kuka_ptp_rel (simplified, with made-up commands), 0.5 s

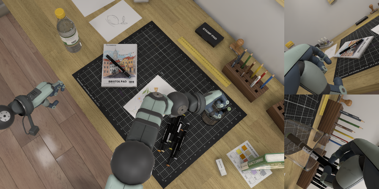R joints 118 18 -8 68 52 0 -36, 528 -604 108, -45 -72 -53, 86 -51 -2, 2, tips 15 27 91, 16 46 92, 6 38 52, -8 36 47. L joints 115 14 45 92 -1 16 -39, 600 -65 100, 21 -43 -88, -78 46 -42, 20, tips 13 -16 91, 14 -62 92, 5 -36 62, -8 -34 56. Torso joints 513. Camera 252 -327 945, 38 -1 -93, -3 -100 0

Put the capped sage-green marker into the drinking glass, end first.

R: PTP_REL {A1 -0.76, A2 0.05, A3 0.10, A4 -0.39, A5 -0.12, A6 0.11, A7 0.31}
R: GRIP(0.0)
R: SET_thumb({thumb_x 1.1, thumb_y 1.3, thumb_z -0.2})
R: SET_index({index_x 0.8, index_y -2.4, index_z -1.2})
L: PTP_REL {A1 -0.04, A2 -0.06, A3 0.01, A4 -0.10, A5 0.03, A6 -0.05, A7 0.02}
